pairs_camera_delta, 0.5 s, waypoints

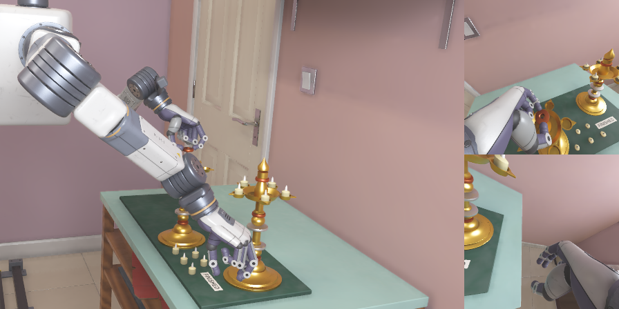R -7 237 1149, -8 97 24, 99 11 -8, 34, tips 15 22 124, 24 71 125, 6 72 126, -10 40 66, -21 39 60. L -119 -7 1532, 9 98 -15, -91 2 -42, 14, tips 17 -26 107, 18 -66 108, 7 -45 62, -10 -43 56, -22 -42 51. Base. Camera 1440, 8 -97 -24

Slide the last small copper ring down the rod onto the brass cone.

R: position x=+0 y=+0 z=+0 grip=-1 thumb thumb_x=+0 thumb_y=+0 thumb_z=+0 index index_x=+0 index_y=+1 index_z=+0 middle middle_x=+0 middle_y=+0 middle_z=+0 ring ring_x=+0 ring_y=+0 ring_z=+0 little little_x=+0 little_y=+0 little_z=+0 | L: position x=-2 y=+16 z=+4 grip=-14 thumb thumb_x=+0 thumb_y=-4 thumb_z=-2 index index_x=+0 index_y=+6 index_z=-3 middle middle_x=+0 middle_y=+0 middle_z=+0 ring ring_x=+0 ring_y=+0 ring_z=+0 little little_x=+0 little_y=+0 little_z=+0 | base forward=+0 left=+0 turn_left=+0.0
